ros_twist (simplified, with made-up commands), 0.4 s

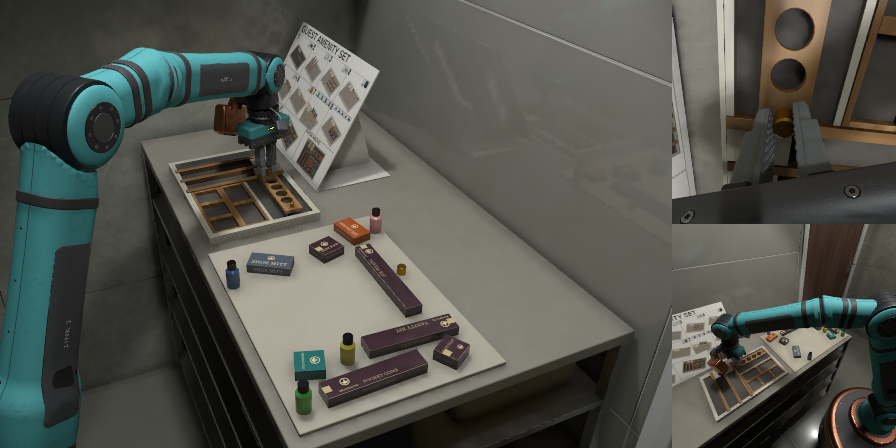R 572 600 50, 0 0 -100, -89 -45 0, 16. Camera 311 -718 744, 26 81 -53, 95 -31 1

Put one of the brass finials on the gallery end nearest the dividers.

twist: {linear: {x: 0.000, y: 0.000, z: -0.007}, angular: {x: 0.00, y: 0.00, z: 0.00}}
gripper: {position: 0.000}
